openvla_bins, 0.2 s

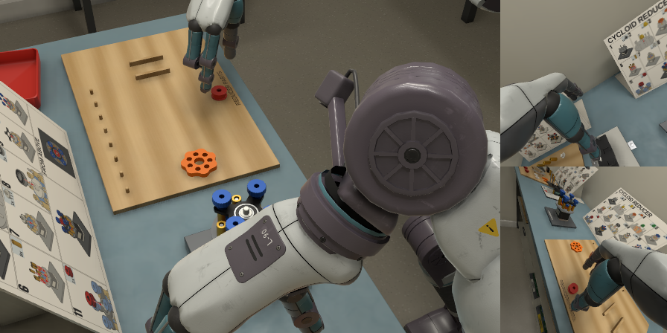R -56 -175 1092, -1 71 70, -42 63 -65, 56, tips 21 9 156, 26 109 158, 7 63 128. L -15 152 539, -1 70 71, 93 -26 27, 119, tips 22 14 152, 30 -130 154, 6 -130 154. Camera 1538, 1 -70 -72

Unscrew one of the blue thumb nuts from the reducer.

128 128 128 128 128 128 253 128 119 126 131 136 126 130 158 132 128 128 128 128 128 128 255 128 128 128 128 128 128 128 128 128
